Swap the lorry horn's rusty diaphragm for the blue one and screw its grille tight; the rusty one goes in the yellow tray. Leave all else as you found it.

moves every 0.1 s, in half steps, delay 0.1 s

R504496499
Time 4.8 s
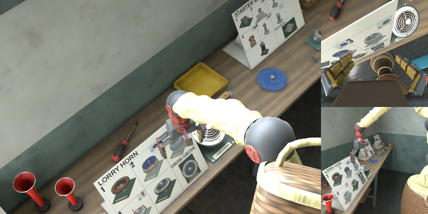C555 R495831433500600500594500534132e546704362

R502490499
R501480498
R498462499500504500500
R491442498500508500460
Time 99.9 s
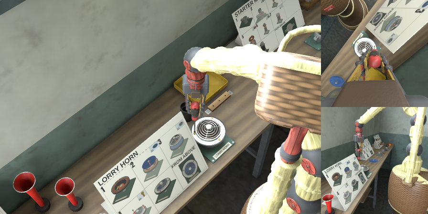C555 R508826471498600499403498522030e563699403

R502496499498606499500
R503496497498606499500
R503496497498604499500
R504496499498604499500
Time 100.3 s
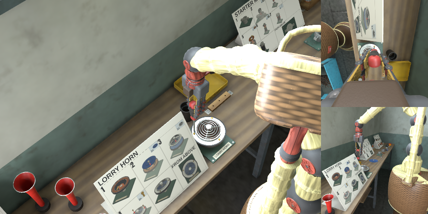C555 R508826471498600498447501585030e563699403

R502496499498606499500
R502498499498606499500
R502496499498606499500
R504496499498606499500
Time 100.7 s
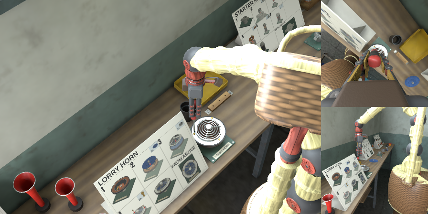C555 R508826471498600498523502597030e563699403

R504496499499606498500
R503498497499606498500
R503496497498598501500
R504496499498562501500
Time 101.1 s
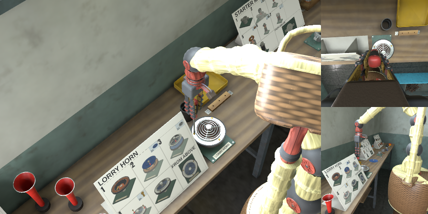C555 R508826471499600498585502552030e563699403

hold
R502496499
hold
hold
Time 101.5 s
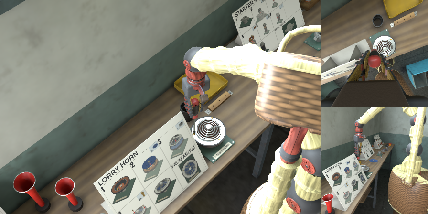C555 R508826472498600498593502536030e563699403

R504502499
R502506499
R502504499500502500500
hold
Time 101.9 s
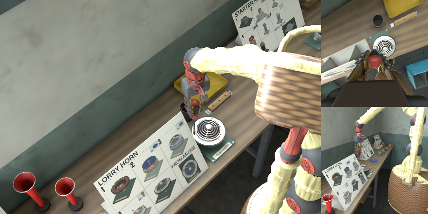C555 R508827472498600498593502536030e562699404

hold
R503498497502454501500
R503498497503410503500
R504498499503394503500
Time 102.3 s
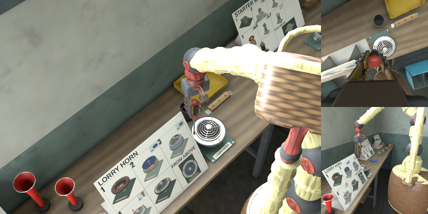C555 R508827471498600498588502547030e562699404

R502498499502394501500
R502498499502392501500
R502498499504392501500
R504498499504394501500
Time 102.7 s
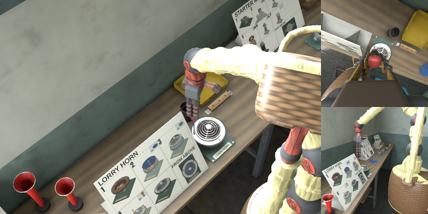C555 R508827472498600498518503598030e562699404

R504498499504394501500
R504498499504392501500
R504498499504392501500
R504498499504392501500
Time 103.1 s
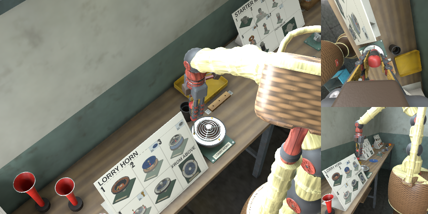C555 R508827471498600498442500581030e563699404

R504498499504392501500
R504500499504392501500
R504500499504392501500
R504500499504392501500
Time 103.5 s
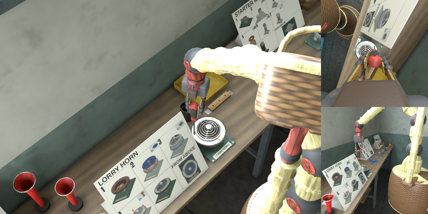C555 R508827471498600498401498514030e562699404

R504498499504402501500
R504494499504444501500
R504488499502494499500
R502486501502548499500
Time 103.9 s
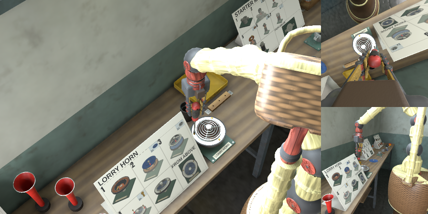C555 R508827471498600498408497461030e563699403

R502490499500586500500
R503496497498602499500
R503496497498604499500
R502496499498606499500
